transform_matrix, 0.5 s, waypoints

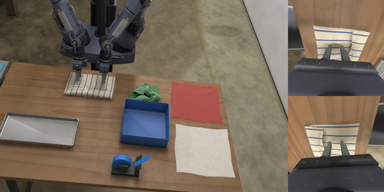R 388 -75 33, 22 0 -98, -98 0 -22, 29. L 386 67 33, 22 0 -98, 98 0 22, 29. Base. Camera 1624 181 1248, -68 7 -73, -3 99 12
right matrix: -0.002 -0.976 0.217 0.388 -1.000 0.002 -0.001 -0.075 0.001 -0.217 -0.976 0.033; gripper: 0.029
left matrix: -0.002 0.975 0.221 0.386 1.000 0.001 0.003 0.067 0.003 0.221 -0.975 0.033; gripper: 0.029
base: 0.000 0.000 0.000

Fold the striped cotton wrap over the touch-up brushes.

right matrix: -0.002 -0.999 0.035 0.347 -1.000 0.002 0.000 -0.073 0.000 -0.035 -0.999 0.026
left matrix: 0.000 0.999 0.037 0.347 1.000 0.000 -0.001 0.066 -0.001 0.037 -0.999 0.026
